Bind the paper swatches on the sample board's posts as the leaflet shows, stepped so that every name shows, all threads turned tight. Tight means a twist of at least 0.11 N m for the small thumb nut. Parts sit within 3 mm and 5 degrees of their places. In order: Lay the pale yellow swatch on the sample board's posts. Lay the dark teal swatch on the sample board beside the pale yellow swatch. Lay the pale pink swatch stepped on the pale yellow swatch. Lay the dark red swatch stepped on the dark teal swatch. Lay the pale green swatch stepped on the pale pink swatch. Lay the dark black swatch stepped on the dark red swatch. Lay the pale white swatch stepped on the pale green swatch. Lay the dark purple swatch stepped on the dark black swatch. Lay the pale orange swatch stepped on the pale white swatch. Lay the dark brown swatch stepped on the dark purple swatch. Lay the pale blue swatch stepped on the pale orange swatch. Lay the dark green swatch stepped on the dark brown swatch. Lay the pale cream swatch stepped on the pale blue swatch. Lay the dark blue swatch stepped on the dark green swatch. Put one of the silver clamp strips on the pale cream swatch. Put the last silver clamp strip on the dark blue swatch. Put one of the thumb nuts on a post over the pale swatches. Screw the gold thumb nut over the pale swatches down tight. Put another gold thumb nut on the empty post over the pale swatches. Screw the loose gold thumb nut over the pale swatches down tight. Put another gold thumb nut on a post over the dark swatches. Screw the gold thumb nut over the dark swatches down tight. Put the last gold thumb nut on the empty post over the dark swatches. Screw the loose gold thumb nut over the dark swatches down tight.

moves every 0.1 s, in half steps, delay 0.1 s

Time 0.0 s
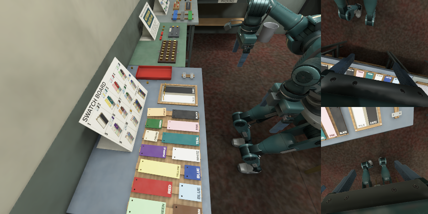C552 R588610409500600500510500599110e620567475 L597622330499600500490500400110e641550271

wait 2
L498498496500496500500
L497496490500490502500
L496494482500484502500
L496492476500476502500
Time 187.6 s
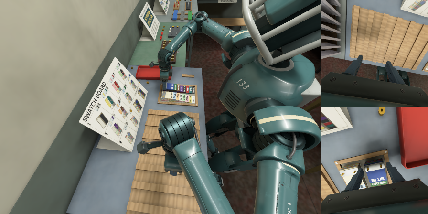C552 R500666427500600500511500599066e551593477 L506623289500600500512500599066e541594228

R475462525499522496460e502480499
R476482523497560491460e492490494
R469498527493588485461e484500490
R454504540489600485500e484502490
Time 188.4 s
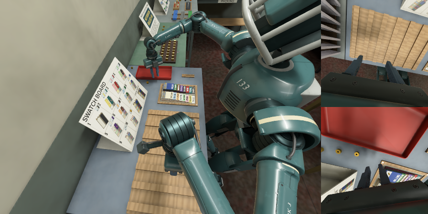C552 R480662444505598478597500523023e548593475 L506623289500600500512500599066e541594228

R430502555481606500500
R428502555480608504500e501508502
R427504558482608510500e508506506
R427502560485608513500e508502506
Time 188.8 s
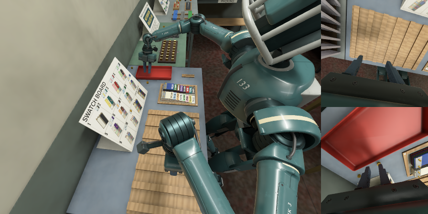C552 R464663457480593470583499444023e548596475 L506623289500600500512500599066e541594228

R426502564489606516500
R426500569492606520500
R433502566496602518500
R438500561498594520500
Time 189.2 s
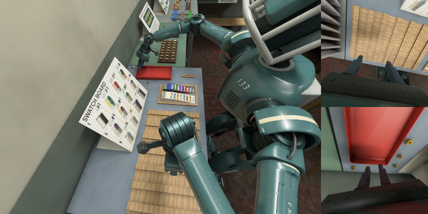C552 R449664472453588492517499401023e547595474 L506623289500600500512500599066e541594228

R445500556502586518500
R453506549503574516500
R459514541504560513500
R475528525504536507500
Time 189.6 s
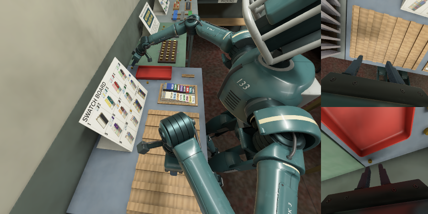C552 R439666483447582522461499408023e538595467 L506623289500600500512500599066e541594228

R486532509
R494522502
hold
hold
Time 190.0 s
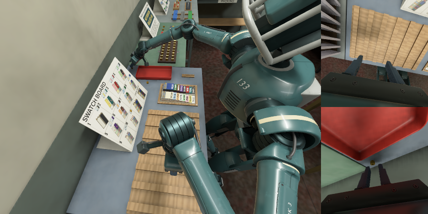C552 R437670485447581526456500410023e535598464 L506623289500600500512500599066e541594228

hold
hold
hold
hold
